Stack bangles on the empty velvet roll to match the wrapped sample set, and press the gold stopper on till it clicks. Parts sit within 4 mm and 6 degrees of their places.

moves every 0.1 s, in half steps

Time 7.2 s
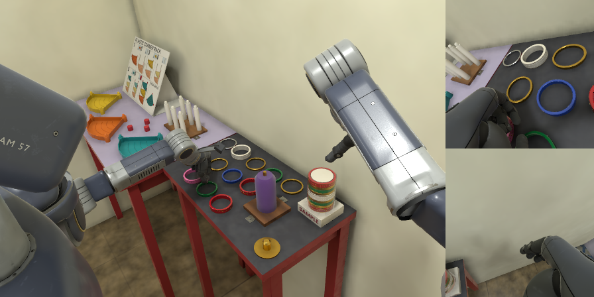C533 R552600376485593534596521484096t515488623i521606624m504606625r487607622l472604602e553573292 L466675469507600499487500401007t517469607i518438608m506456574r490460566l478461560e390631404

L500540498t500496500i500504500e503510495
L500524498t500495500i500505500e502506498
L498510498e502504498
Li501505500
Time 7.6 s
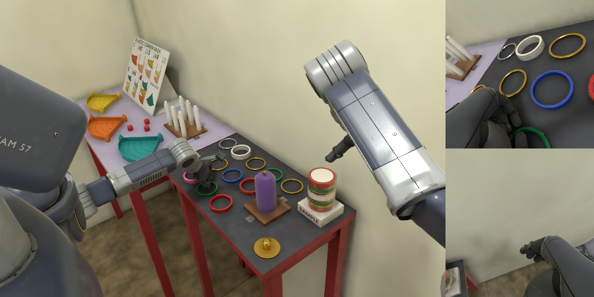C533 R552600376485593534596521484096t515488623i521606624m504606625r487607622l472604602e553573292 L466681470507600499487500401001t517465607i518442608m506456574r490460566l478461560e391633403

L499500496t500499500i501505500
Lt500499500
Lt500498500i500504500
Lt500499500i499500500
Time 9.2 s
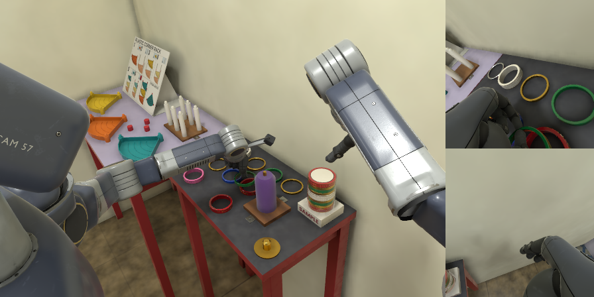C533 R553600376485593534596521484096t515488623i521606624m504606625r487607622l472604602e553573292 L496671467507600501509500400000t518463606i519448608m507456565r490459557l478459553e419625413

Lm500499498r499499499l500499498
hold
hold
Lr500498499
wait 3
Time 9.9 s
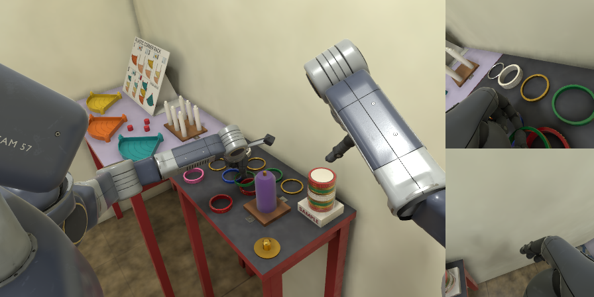C533 R552600376485593534596521484096t515488623i521606624m504606625r487607622l472604602e553573292 L496671467507600501508500400000t518463606i519448608m507455563r490457556l478458551e419625413

L510506497503500504500
L520514497505500505500
L520516497505500503500
L512516498504500501500
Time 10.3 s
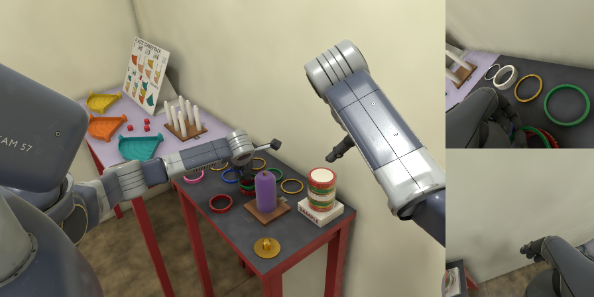C533 R553600376485593534596521484096t515488623i521606624m504606625r487607622l472604602e553573292 L499675467504600503508503400000t517463606i519448608m507455563r490457556l478458551e423625412

L506514499
L500510498t500496498i501505498
L498504498t500499499i500502499
L500502498t500501500i500499500
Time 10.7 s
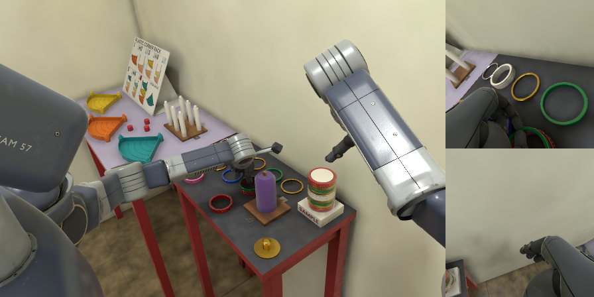C533 R552600376485593534596521484096t515488623i521606624m504606625r487607622l472604602e553573292 L499677467504600504508503400000t517463606i519448608m507455563r490457556l478458551e424626412

Lt500502500i500497500
Lt500503500i499496500
Lt500504500i499496500
Lt500505500i499492500m500501505r500502504l500502504
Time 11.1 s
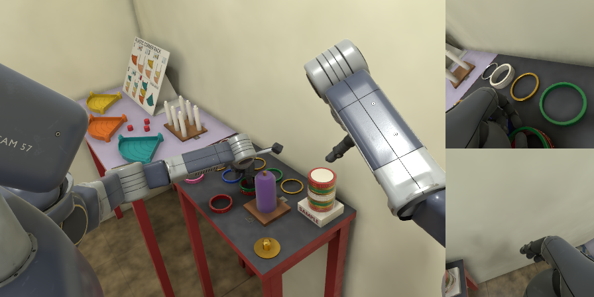C533 R553600376485593534596521484096t515488623i521606624m504606625r487607622l472604602e553573292 L500677467504600504508503400003t517467606i518443608m507455563r490457556l478458551e424626411

Lt500503500i499494500m500502507l500501503
Lm500502507r500502507l501502506
L498494498m500500506r500500504l501500503
L492474503r500500504l500500503
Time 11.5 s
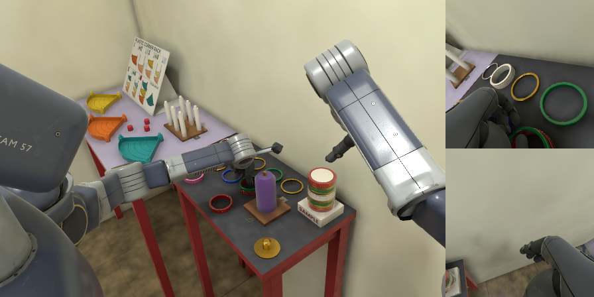C533 R553600376485593534596521484096t515488623i521606624m504606625r487607622l472604602e553573292 L499676467504600504508503400007t517469606i518438608m507457572r490459563l479460557e424626411

L484456514500496498500m500500502l500500502
L462460544501492492500m500500502r500500502e477482511
L439476571500488488500r500500502e463486509
L427494583500484486500l501500501e464496503
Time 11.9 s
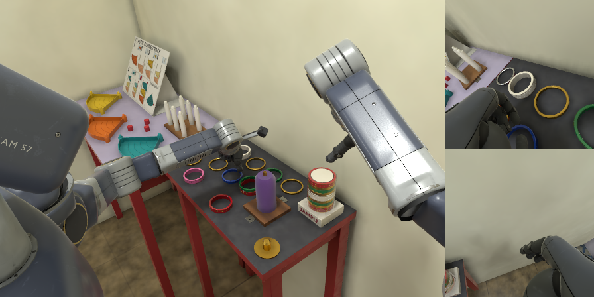C533 R552600376485593534596521484096t515488623i521606624m504606625r487607622l472604602e553573292 L490670478510599504516503401007t517469606i518437608m507457574r490459565l478460558e419623413

L427504585500484484500r500501501e470500500
L429512583500486484500e478500499
L432512578502486486500e486498500
L444510563503488490500e494496501
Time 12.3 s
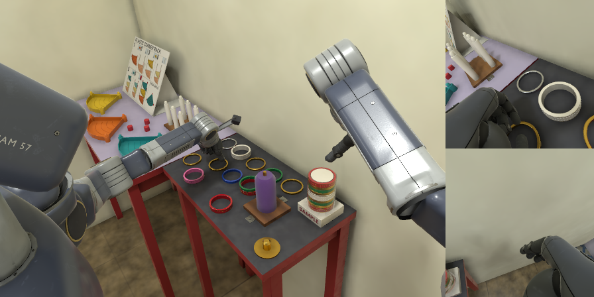C533 R552600376485593534596521484096t515488623i521606624m504606625r487607622l472604602e553573292 L475672497521598506526500404007t517469606i518437608m507457574r490460566l479460559e413623413

L460504544503492492500l500501501
L479500523501496496500
hold
hold
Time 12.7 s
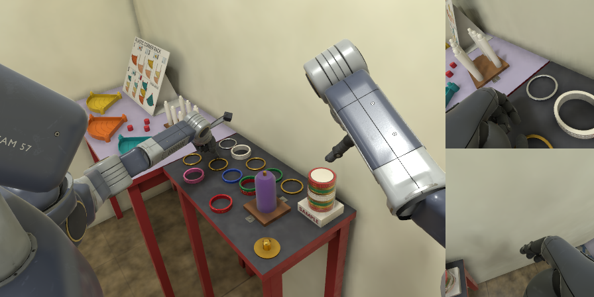C533 R552600376485593534596521484096t515488623i521606624m504606625r487607622l472604602e553573292 L472673501523597507529500404007t517469606i518437608m507457574r490460566l479461560e413623414

L499498496
L499502496
L499514496
L501528496
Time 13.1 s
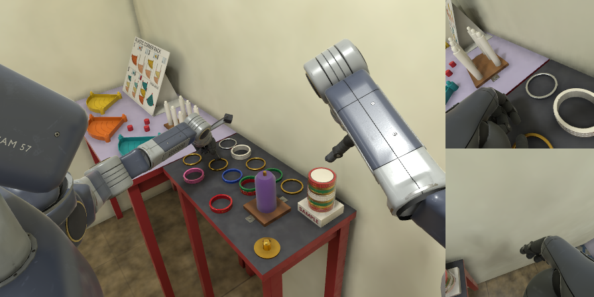C533 R552600376485593534596521484096t515488623i521606624m504606625r487607622l472604602e553573292 L472674501523597507529500404007t517469606i518437608m507457574r490460566l479461560e413623414

L501532496
L499526496t500496500i500505500
L499516496t501495500i501505500
L499508496t500496500i501505500
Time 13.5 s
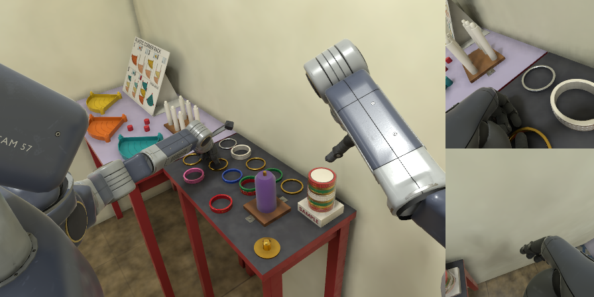C533 R552600376485593534596521484096t515488623i521606624m504606625r487607622l472604602e553573292 L472681501523597507529500404001t518465606i518442608m507457574r490460566l479461560e414625412

Lt500498500i501506500
Lt500499500
Lt500498500i500505500
Lt500497500
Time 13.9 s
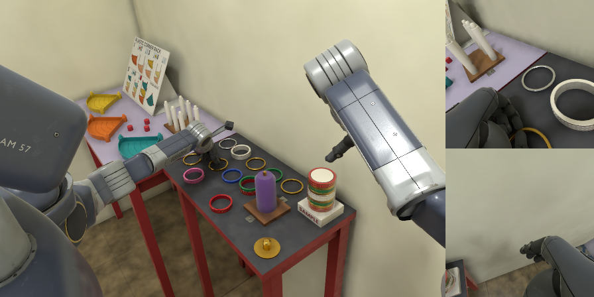C533 R552600376485593534596521484096t515488623i521606624m504606625r487607622l472604602e553573292 L472681501523597507529500404000t518464606i519447608m507457574r490460566l479461560e414625412

Lt500501500i500501500
L499494496t500499499i501503498m500499499r500500499l500499499
L499484496t500497497i501505496m500500497r500500497l501500497
L503462493l501500497
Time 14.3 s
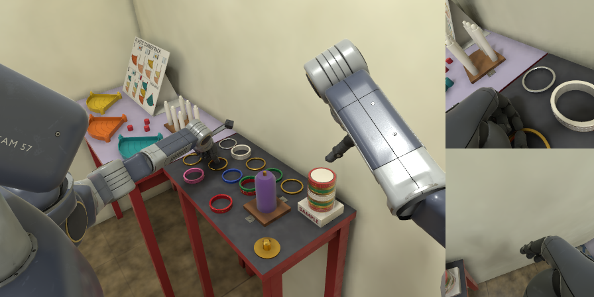C533 R552600376485593534596521484096t515488623i521606624m504606625r487607622l472604602e553573292 L472679501523597507529500404000t518464606i519448607m507457572r490460564l479461558e414625413

L510444484500502500500t500497499i500503499m500500497r500500497l501500497
L530446457500504500500i500502500m500500497r500500497l500500497e491488505
L549460430500504500500m500500497r500500497e494498501
L559480419500504500500i501503499m500500497r500499498l500499498e503510495
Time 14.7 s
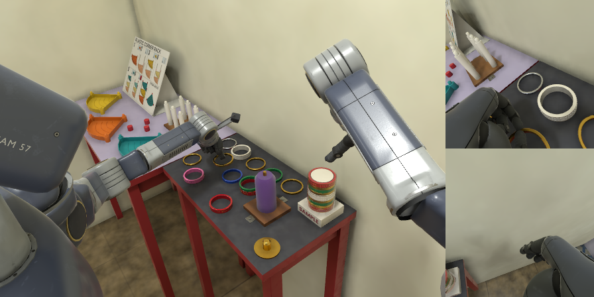C533 R552600376485593534596521484096t515488623i521606624m504606625r487607622l472604602e553573292 L480669491523597507527500404000t517464606i519448608m507457569r490460561l479461555e411624413

L563492416500506500500i501504498m500500497r500499498e513514494
L564498414500506500500t501496498i501504497m500500497l500499499e519514493
L559500419500504500500t501495498m500500497r500499498l500499498e523512495
L547500435498504500500t501496498m500499498
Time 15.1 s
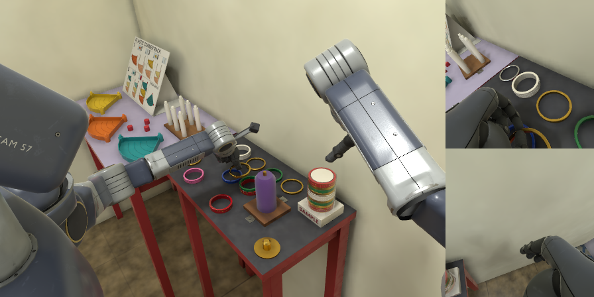C533 R552600376485593534596521484096t515488623i521606624m504606625r487607622l472604602e553573292 L493669474524597506523501403000t518463606i519448608m507456565r490459559l479459553e414627412

L534498453i500503498r500499498
L517498475t500498499i500502499
L505498491m500500501r499499500l500500501
L498498498m500500502r499500501
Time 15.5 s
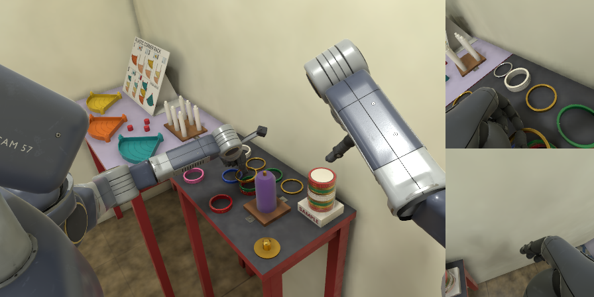C533 R553600376485593534596521484096t515488623i521606624m504606625r487607622l472604602e553573292 L496669469524597505522500403000t518464606i519448608m507456565r490458557l478459552e417628411

hold
hold
hold
L507504491499500504500
L514510486497500508500
